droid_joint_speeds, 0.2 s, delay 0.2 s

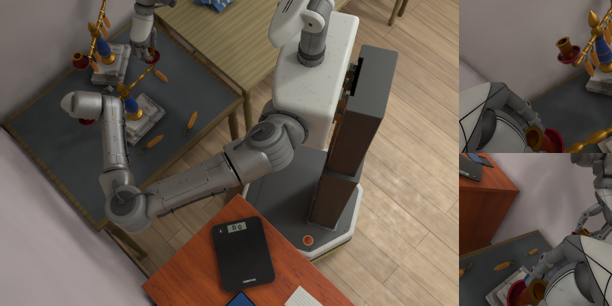R joints 83 58 -83 109 107 -43 -26, 606 -90 293, 0 -1 -100, 7 100 -1, 22, tips 16 33 133, 26 70 136, 6 71 135, -11 65 131. L joints 67 57 -70 105 54 -58 52, 724 188 294, 0 0 -100, -95 32 0, 22, tips 16 -33 134, 26 -71 135, 6 -71 135, -11 -66 132. Torso joints 810. Base. Camera -29 705 1702, 17 -34 -92, -95 -31 -7

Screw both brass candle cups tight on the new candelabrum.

[-0.19, 0.04, -0.06, 0.37, -1.87, -0.37, 2.64, 0.94, -0.010, -0.035, 0.021, 0.002, 0.021, 0.011, 0.005, 0.011, 0.004, 0.000, 0.000, 0.000, 0.13, 0.03, 0.01, -0.27, 1.09, 0.27, -1.66, 0.94, -0.008, 0.040, 0.032, 0.006, -0.023, 0.015, 0.001, -0.011, 0.006, 0.000, 0.000, 0.000, -0.004, 0.000, 0.000, 0.00]
